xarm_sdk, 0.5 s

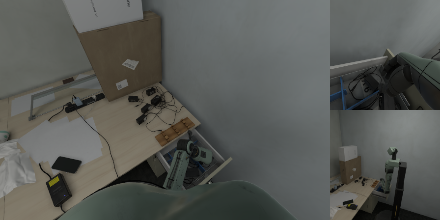R 206 -446 159, 15 -17 -97, -82 -58 -2, 25, tips 20 34 149, 31 78 150, 8 78 150, -13 48 80. Base. Head -39 50. Camera 90 -48 1040, 49 -40 -77, -63 -78 0
arm.set_servo_cartesian([205.6, -445.7, 158.9, -178.7, -12.9, -54.9])
arm.set_gripper_position(182)
arm.move_thumb(19.9, 34.0, 148.5)
arm.move_index(30.5, 77.9, 149.7)
arm.move_middle(8.2, 77.9, 149.9)
arm.move_ring(-13.3, 48.4, 79.7)
base.move(0.0, 0.0, 0.0)
head.move(-39.0, 50.5)

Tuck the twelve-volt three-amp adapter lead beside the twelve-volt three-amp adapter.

arm.set_servo_cartesian([199.9, -405.1, 168.6, -175.8, -4.6, -36.0])
arm.set_gripper_position(176)
arm.move_thumb(19.4, 34.8, 148.5)
arm.move_index(30.5, 78.0, 149.6)
arm.move_middle(8.2, 78.4, 149.8)
arm.move_ring(-13.3, 48.4, 80.4)
